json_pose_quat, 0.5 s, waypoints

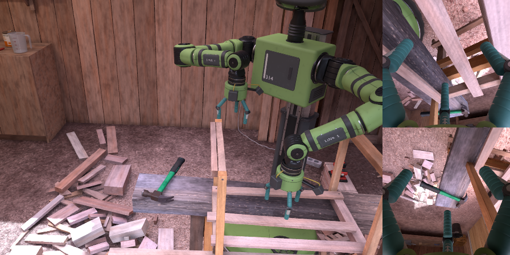R 348 -36 275, 0 0 -100, 0 100 0, 102. L 442 282 103, 0 0 -100, 73 68 0, 102. Camera 1226 660 833, -60 -64 -48, -74 68 2
{"right": {"position": [0.348, -0.036, 0.275], "rotation": [0.000, 0.000, -1.000, 0.000], "gripper": 0.102}, "left": {"position": [0.442, 0.282, 0.103], "rotation": [0.001, 0.397, 0.918, 0.001], "gripper": 0.102}}

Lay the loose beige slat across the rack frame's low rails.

{"right": {"position": [0.348, -0.035, 0.275]}, "left": {"position": [0.443, 0.281, 0.042], "rotation": [0.000, 0.398, 0.917, 0.000], "gripper": 0.085}}
